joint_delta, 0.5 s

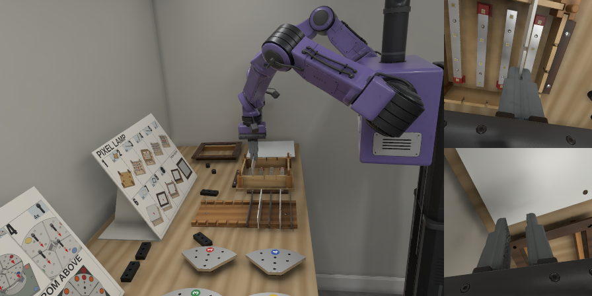R joints 143 19 0 94 -5 -58 18, 531 -340 131, 0 0 -100, 0 100 0, 23. L joints 125 -7 44 85 -23 -63 -4, 476 -43 92, 0 0 -100, 99 17 0, 2. Torso joints 778. Base. Camera 169 1060 531, 34 -88 -33, -94 -33 -8

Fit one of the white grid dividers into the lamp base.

L475486485492483528495498 B500500500
